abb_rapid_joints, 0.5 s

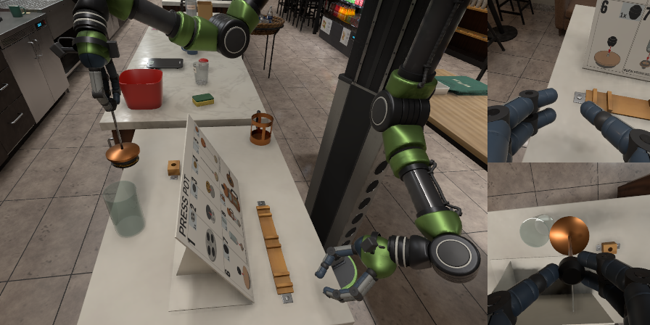R joints -2 36 81 37 -97 125, 682 -129 343, 0 1 -100, -35 -94 0, 18, tips 0 -17 145, 12 17 147, -12 19 147. L joints 63 -10 85 54 -110 -6, 377 369 92, 80 -19 -57, -24 -97 0, 24, tips 0 21 146, 12 -20 147, -12 -20 146. Torso joints 831. Base. Camera 704 532 642, -41 -67 -62, -87 48 5
T_ROB_R: MoveAbsJ [-2.4,36.4,81.0,37.0,-97.4,124.6], vmax, fine, tool0;
T_ROB_R: g_MoveTo 18.2;
T_ROB_R: Set_thumb [0.0,-17.2,144.9];
T_ROB_R: Set_index [11.5,17.3,146.5];
T_ROB_R: Set_middle [-11.5,18.8,146.6];
T_ROB_L: MoveAbsJ [62.9,-9.9,84.5,54.1,-110.1,-5.8], vmax, fine, tool0;
T_ROB_L: g_MoveTo 23.8;
T_ROB_L: Set_thumb [0.0,20.9,145.7];
T_ROB_L: Set_index [11.5,-20.0,146.6];
T_ROB_L: Set_middle [-11.5,-20.0,146.5];
Set_torso [831.2];
Set_base [0.0,0.0,0.0];

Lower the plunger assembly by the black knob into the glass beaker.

T_ROB_R: MoveAbsJ [-2.1,36.1,80.8,36.8,-97.1,123.6], vmax, fine, tool0;
T_ROB_R: g_MoveTo 3.2;
T_ROB_R: Set_thumb [0.0,-2.2,139.0];
T_ROB_R: Set_index [11.5,4.7,142.5];
T_ROB_R: Set_middle [-11.5,7.1,142.6];
T_ROB_L: g_MoveTo 23.9;
T_ROB_L: Set_thumb [0.0,21.0,145.6];
T_ROB_L: Set_index [11.5,-20.1,146.5];
T_ROB_L: Set_middle [-11.5,-20.1,146.4];
Set_base [0.2,0.1,0.0];
